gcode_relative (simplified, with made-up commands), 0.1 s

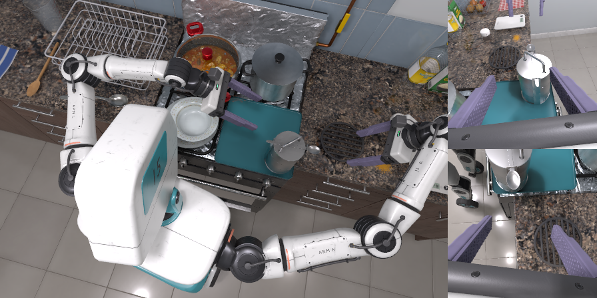R 494 -437 276, 1 42 -91, 100 -2 0, 100. L 440 -100 335, 21 -82 -53, -97 -25 0, 90. Base. Camera 8 -163 1093, 35 12 -93, 41 -91 4

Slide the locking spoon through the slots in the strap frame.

M2
